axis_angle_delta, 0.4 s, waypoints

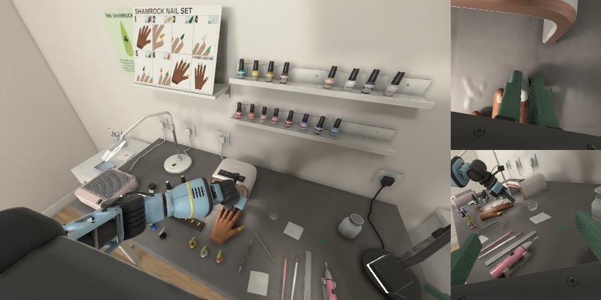R 345 -383 162, 57 82 -7, 82 -57 -9, 110. L 570 129 26, 46 -7 -89, -21 -98 -3, 11. Base. Head 19 38. Camera 113 28 692, 75 26 -61, 32 -95 0

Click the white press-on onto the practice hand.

right position: 0.0 0.0 0.0
left position: 0.0 0.0 -0.1; rotation: 0.04 0.15 -0.99 0.5; gripper: 1.8
base: 0.0 0.1 0.0
head: -0.1 0.1
